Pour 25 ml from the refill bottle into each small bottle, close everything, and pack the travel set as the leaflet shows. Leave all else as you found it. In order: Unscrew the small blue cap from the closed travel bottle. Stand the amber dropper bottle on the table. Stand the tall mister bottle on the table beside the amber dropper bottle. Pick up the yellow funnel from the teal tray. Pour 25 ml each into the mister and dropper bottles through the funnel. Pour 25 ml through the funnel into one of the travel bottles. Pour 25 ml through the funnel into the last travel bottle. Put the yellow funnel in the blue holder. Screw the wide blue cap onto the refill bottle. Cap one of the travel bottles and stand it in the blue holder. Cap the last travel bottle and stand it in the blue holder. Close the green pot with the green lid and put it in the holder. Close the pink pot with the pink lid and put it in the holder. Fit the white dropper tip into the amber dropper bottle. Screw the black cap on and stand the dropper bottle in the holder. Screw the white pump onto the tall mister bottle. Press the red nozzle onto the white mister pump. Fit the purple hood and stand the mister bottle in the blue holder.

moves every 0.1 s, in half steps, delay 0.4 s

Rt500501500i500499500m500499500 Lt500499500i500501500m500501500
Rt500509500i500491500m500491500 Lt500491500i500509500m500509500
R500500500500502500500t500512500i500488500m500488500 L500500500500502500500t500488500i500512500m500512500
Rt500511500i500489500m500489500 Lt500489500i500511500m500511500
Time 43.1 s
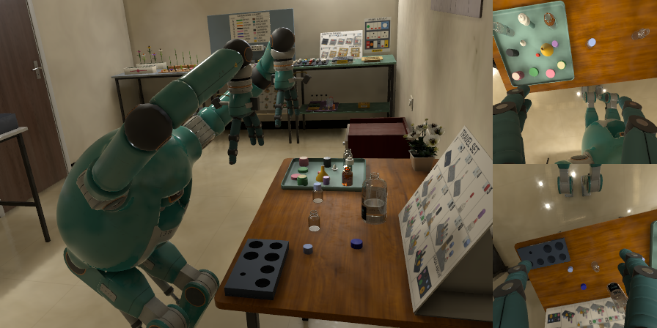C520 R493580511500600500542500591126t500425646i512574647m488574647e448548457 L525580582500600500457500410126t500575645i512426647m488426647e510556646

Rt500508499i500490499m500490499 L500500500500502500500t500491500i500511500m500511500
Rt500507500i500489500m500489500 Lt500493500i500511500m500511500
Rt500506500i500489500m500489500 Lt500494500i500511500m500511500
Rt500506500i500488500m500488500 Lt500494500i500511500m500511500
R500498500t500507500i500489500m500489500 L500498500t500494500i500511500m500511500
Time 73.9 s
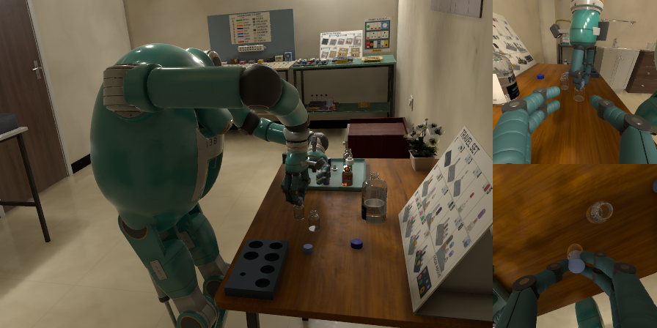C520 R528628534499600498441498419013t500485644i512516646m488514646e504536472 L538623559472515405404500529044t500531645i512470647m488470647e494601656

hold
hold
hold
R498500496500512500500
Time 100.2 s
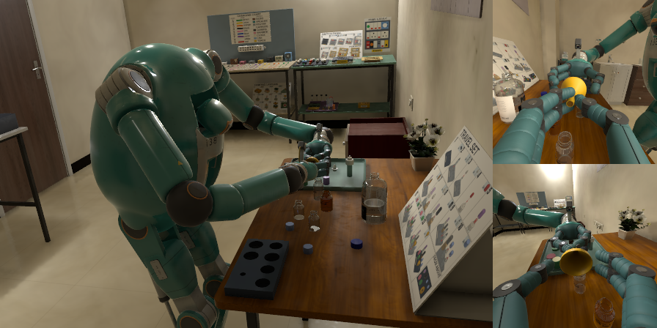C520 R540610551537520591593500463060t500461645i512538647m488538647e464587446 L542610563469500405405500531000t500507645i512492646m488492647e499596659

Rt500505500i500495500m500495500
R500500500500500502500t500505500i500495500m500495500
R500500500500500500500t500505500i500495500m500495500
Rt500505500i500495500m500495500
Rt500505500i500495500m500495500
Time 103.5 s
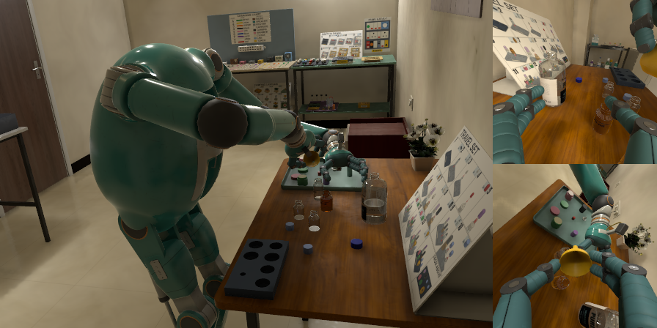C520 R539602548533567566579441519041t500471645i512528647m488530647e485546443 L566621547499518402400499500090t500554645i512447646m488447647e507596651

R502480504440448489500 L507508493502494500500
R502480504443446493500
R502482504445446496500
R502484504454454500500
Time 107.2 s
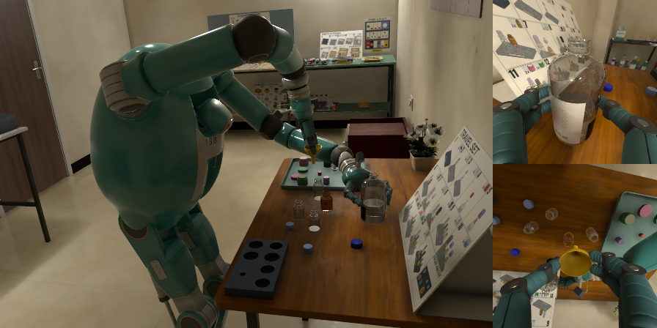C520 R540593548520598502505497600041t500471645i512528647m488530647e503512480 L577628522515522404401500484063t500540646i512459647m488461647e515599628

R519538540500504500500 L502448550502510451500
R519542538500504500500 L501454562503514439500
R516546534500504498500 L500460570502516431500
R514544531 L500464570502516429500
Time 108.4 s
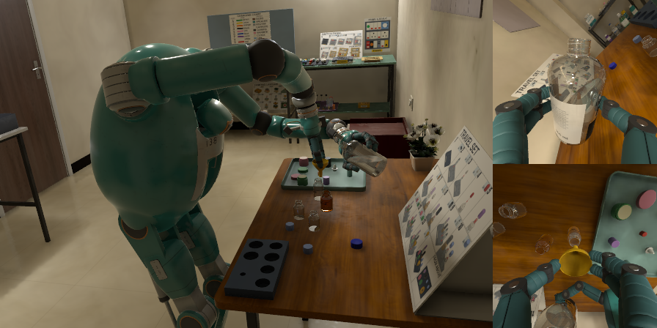C520 R548610563520598501509497600041t500471645i512528647m488530647e508525498 L578606552513509401448586501058t500539645i512463647m488463647e505600647

hold
hold
hold
hold
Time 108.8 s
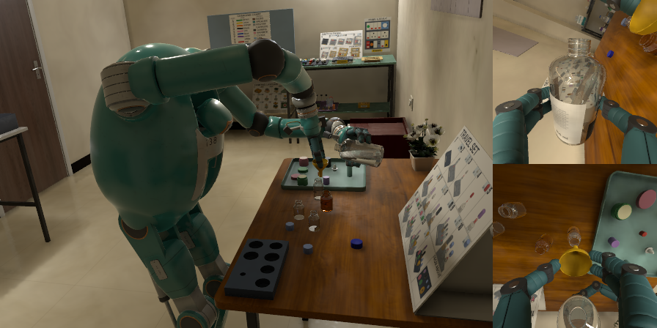C520 R548610563520598501509497600041t500471645i512528647m488530647e508525498 L578606560512506401473596503058t500539645i512463647m488463647e503601648

hold
hold
hold
hold
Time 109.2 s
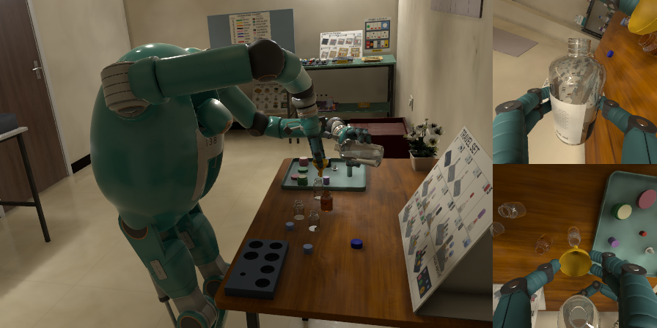C520 R548610563520598501509497600041t500471645i512528647m488530647e508525498 L578606560512506401473596503058t500539645i512463647m488463647e503601648

R494504501 L496502498500500498500
R490508499 L490506499499500494500
R492508499 L482508502499500490500
R496508498 L478508503499500488500
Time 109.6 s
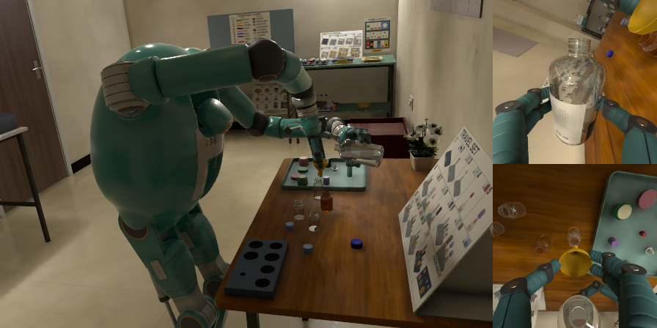C520 R548610563520598501509497600041t500471645i512528647m488530647e508525498 L578606560512506401473596503058t500539645i512463647m488463647e503601648

R498508498 L478512501499500488500
R498508500 L478512501499500488500
R500508500 L482510500499500490500
R500508500 L486506500499500494500
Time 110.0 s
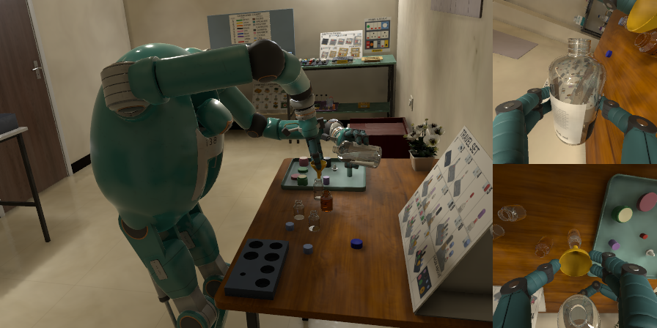C520 R546612563520598501509497600041t500471645i512528647m488530647e508525498 L576607560512505401477597502058t500539645i512463647m488463647e500602648

hold
L498500500
hold
L500500500
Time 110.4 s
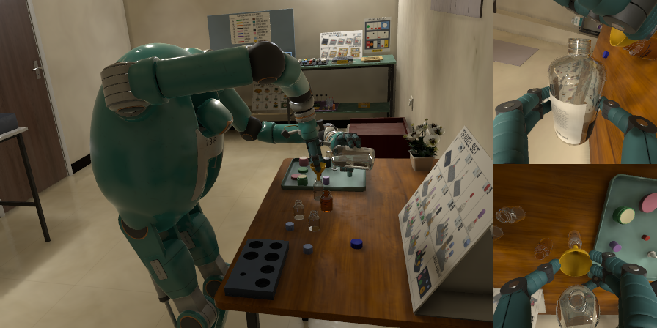C520 R546614563520598501509497600041t500471645i512528647m488530647e508527498 L571609560513503401485599501058t500539645i512463647m488463647e495605648

hold
hold
hold
hold
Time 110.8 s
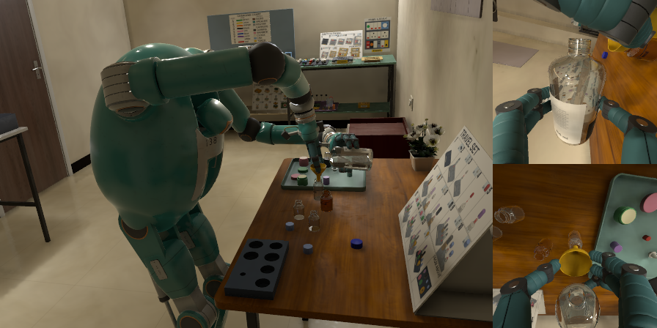C520 R546614563520598501509497600041t500471645i512528647m488530647e508527498 L570610560513503401486599501058t500539645i512463647m488463647e494605648

hold
hold
hold
hold
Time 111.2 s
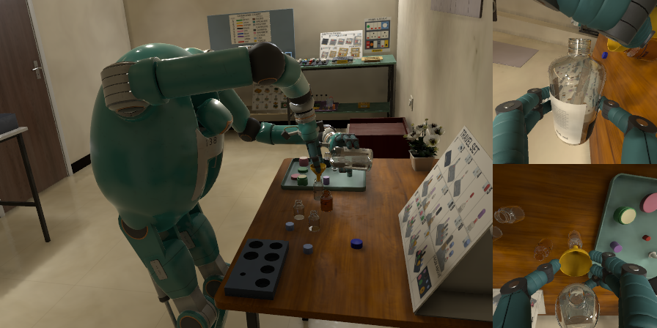C520 R546614563520598501509497600041t500471645i512528647m488530647e508527498 L570610560513503401486599501058t500539645i512463647m488463647e494605648

L492502503499500492500
L486502504498500484500
L490498503500500484500
L496494500501500488500
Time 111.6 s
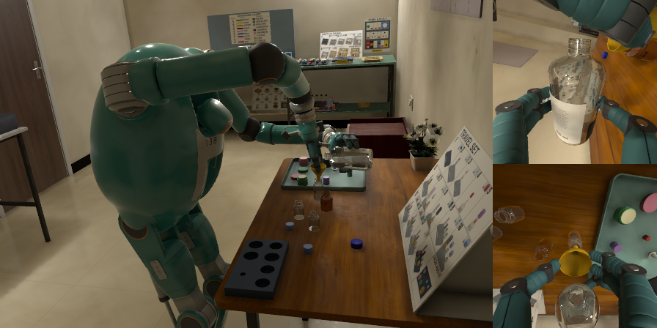C520 R546614563520598501509497600041t500471645i512528647m488530647e508527498 L570610560513503401486599501058t500539645i512463647m488463647e494605648

L498496500499500494500
hold
L500498500
hold
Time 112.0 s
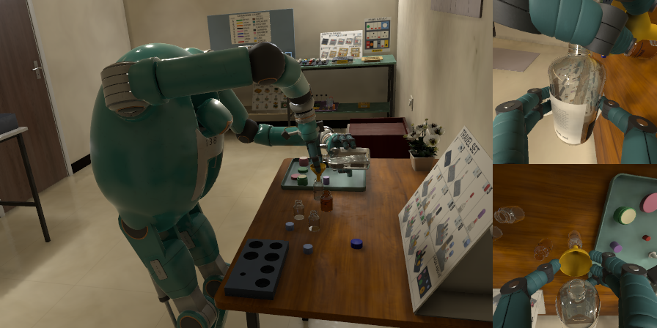C520 R546614563520598501509497600041t500471645i512528647m488530647e508527498 L569610561513501401494600501058t500539645i512463647m488463647e492607648

L500498500500500498500
hold
hold
hold
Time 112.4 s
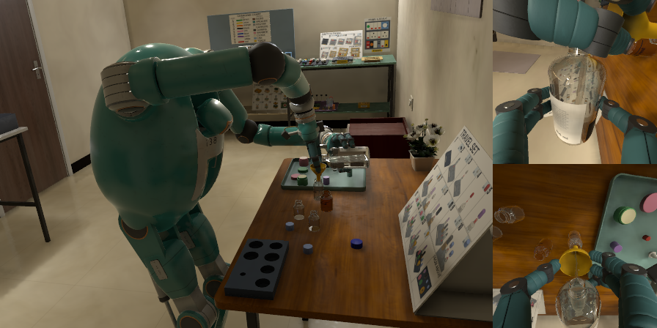C520 R546614563520598501509497600041t500471645i512528647m488530647e508527498 L568609561513501401497600500058t500539645i512463647m488463647e492607647

hold
Rt500508498i500493498
L500498500
hold
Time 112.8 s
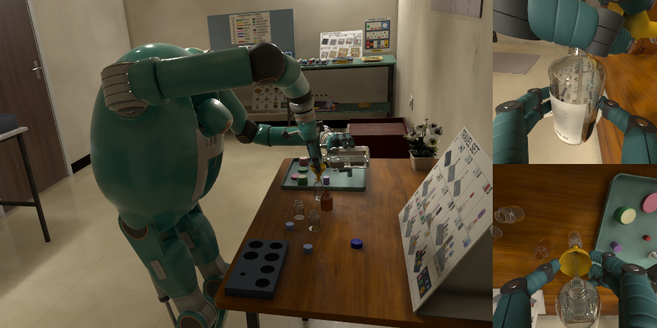C520 R546614563520598501509497600041t500471645i512528647m488530647e508527498 L568609561513501401498600500058t500539645i512463647m488463647e492607647

L500498500500500498500
hold
hold
hold
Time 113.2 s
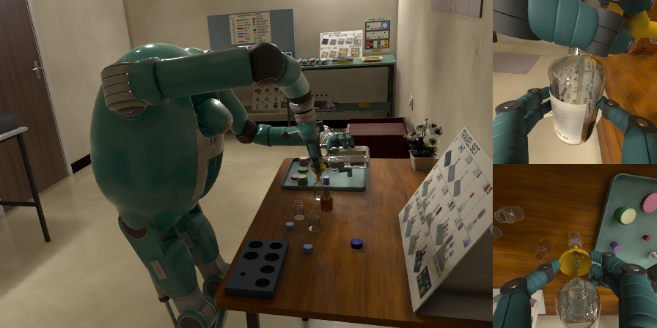C520 R546614563520598501509497600041t500471645i512528647m488530647e508527498 L568609561513501401498600500058t500539645i512463647m488463647e492607647

hold
hold
hold
L500498500
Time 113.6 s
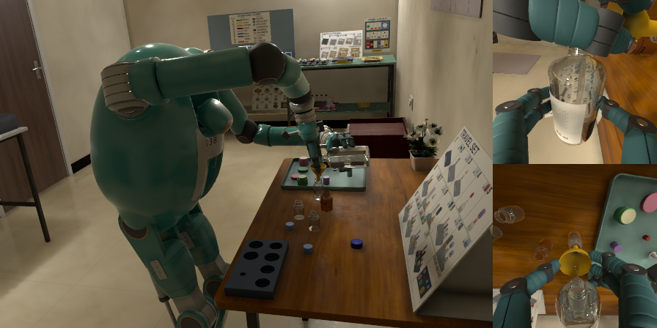C520 R546614563520598501509497600041t500471645i512527646m488530647e508527498 L568609561513500401499600500058t500539645i512463647m488463647e492607647

hold
L500498500500500498500
hold
hold
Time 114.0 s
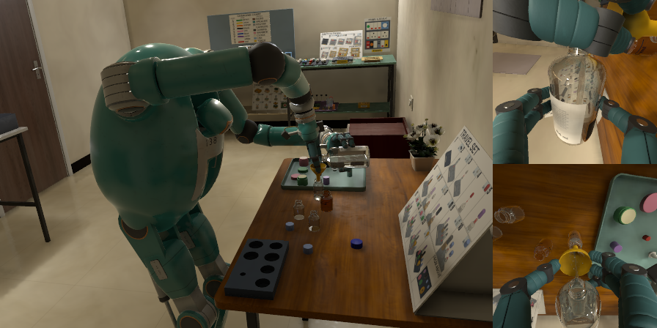C520 R546614563520598501509497600041t500471645i512527646m488530647e508527498 L568609561513500401499600500058t500539645i512463647m488463647e492607647

hold
hold
L500504500501500508500
L500510500502500514500
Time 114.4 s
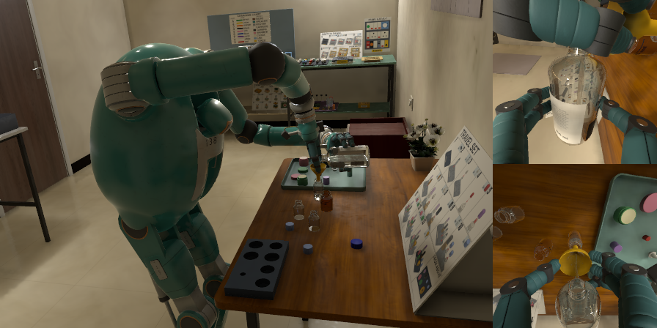C520 R546614563520598501509497600041t500471645i512527646m488530647e508527498 L568609561513500401500600500058t500539645i512463647m488463647e492607647

L502510500502500516500
L502510500502500516500
L500508500501500512500
L500504500501500506500
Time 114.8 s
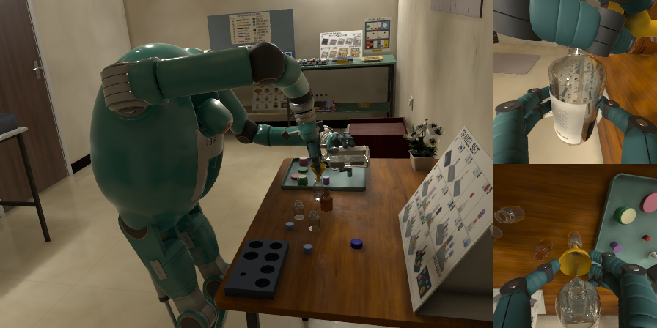C520 R546614563520598501509497600041t500471645i512527646m488530647e508527498 L568609561513501401497600500058t500539645i512463647m488463647e492607647

hold
hold
hold
hold
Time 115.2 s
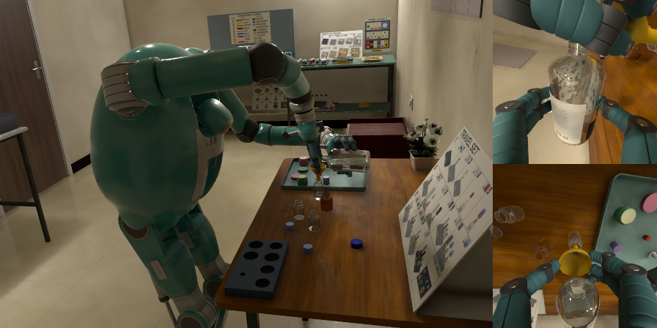C520 R546614563520598501509497600041t500471645i512527646m488530647e508527498 L569611561513503401486599502058t500539645i512463647m488463647e493606648

L498492500499500490500
L498486500498500482500e498502500
L498486500498500480500e498502500
R500500500 L500490500498500484500
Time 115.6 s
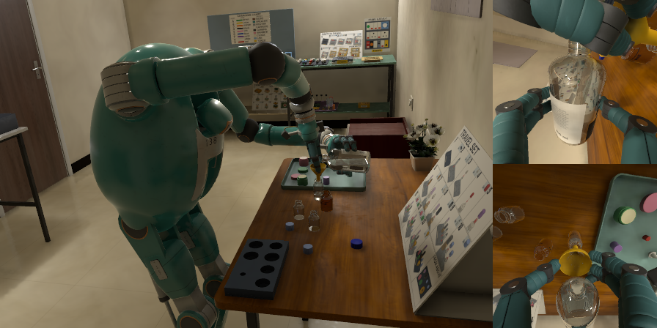C520 R546614563520598501509497600041t500471645i512527646m488530647e508527498 L569611561513504401486599502058t500539645i512463647m488463647e493606648

L500494500499500490500
L500496498
hold
hold
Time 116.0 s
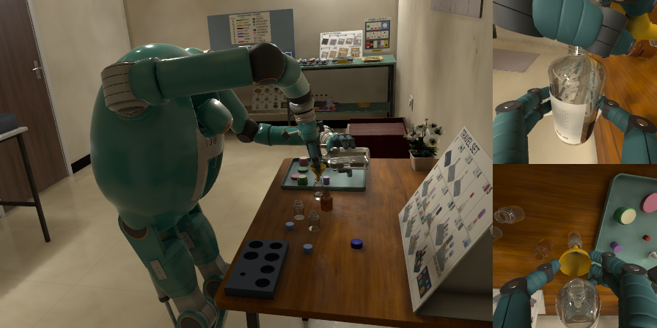C520 R546614563520598501509497600041t500471645i512527646m488530647e509527498 L568609561513501401496600501058t500539645i512463647m488463647e492607648

hold
hold
hold
L500498500500500498500
